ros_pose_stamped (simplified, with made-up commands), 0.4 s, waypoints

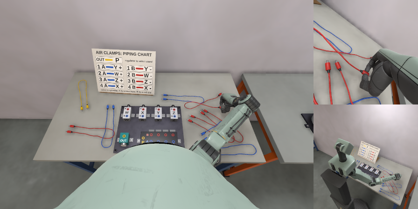R 601 -428 41, 0 0 -100, 100 -9 0, 1, tips 24 41 129, 25 68 130, 8 54 76, -14 52 67. Base. Head 0 56. Camera 101 -1 822, 56 0 -83, 0 -100 0
pose: {position: {x: 0.6006, y: -0.4277, z: 0.0413}, orientation: {x: -0.739, y: -0.674, z: 0.001, w: 0.003}}
gripper: {position: 0.0006}
thumb: {thumb_x: 0.0238, thumb_y: 0.0413, thumb_z: 0.1288}
index: {index_x: 0.0245, index_y: 0.0677, index_z: 0.1302}
middle: {middle_x: 0.0082, middle_y: 0.0543, middle_z: 0.0761}
ring: {ring_x: -0.0142, ring_y: 0.0519, ring_z: 0.0670}
base: {forward: 0.0000, left: 0.0000, turn_left: 0.000}
head: {pan: 0.001, tilt: 0.977}

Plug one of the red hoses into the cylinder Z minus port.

pose: {position: {x: 0.6000, y: -0.4515, z: 0.0076}, orientation: {x: -0.739, y: -0.674, z: 0.001, w: -0.003}}
gripper: {position: 0.0000}
thumb: {thumb_x: 0.0243, thumb_y: 0.0503, thumb_z: 0.1249}
index: {index_x: 0.0267, index_y: 0.0583, index_z: 0.1250}
middle: {middle_x: 0.0082, middle_y: 0.0539, middle_z: 0.0763}
ring: {ring_x: -0.0142, ring_y: 0.0520, ring_z: 0.0669}
base: {forward: 0.0001, left: 0.0000, turn_left: 0.000}
head: {pan: -0.002, tilt: 0.977}
